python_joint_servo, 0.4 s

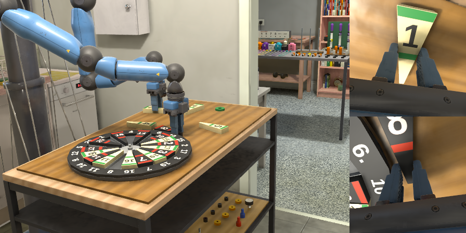R joints -30 49 35 0 -85 41, 611 87 36, 0 0 -100, 20 98 0, 20. L joints 24 -7 120 0 -113 -18, 355 338 36, 0 0 -100, -10 100 0, 32. Torso joints 750. Base. Camera 1438 -1265 569, -50 81 -29, 86 51 -5
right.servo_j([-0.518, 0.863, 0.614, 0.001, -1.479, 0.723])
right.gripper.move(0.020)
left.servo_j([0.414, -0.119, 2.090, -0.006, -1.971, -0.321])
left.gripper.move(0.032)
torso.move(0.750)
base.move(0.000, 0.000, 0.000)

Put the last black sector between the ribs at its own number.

right.servo_j([-0.510, 0.810, 0.822, 0.003, -1.630, 0.681])
right.gripper.move(0.014)
left.servo_j([0.398, -0.139, 2.225, 0.001, -1.996, -0.310])
left.gripper.move(0.026)
